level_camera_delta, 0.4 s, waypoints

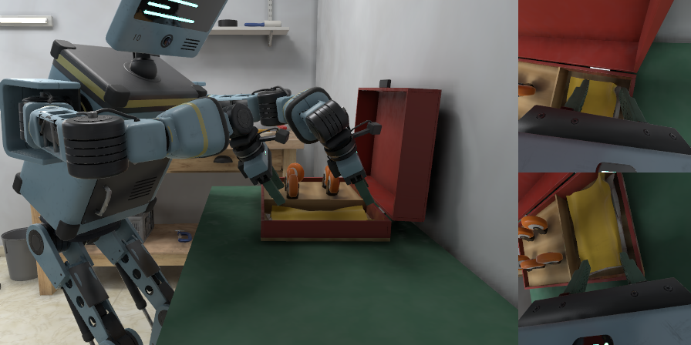R 47 243 995, 50 81 29, -1 34 -94, 55. L 250 242 992, 50 81 29, -1 34 -94, 55. Base. Camera 1150, 0 19 98, 100 0 0

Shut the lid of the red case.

R500482500499499502516 L500484500500499501545 B500500500
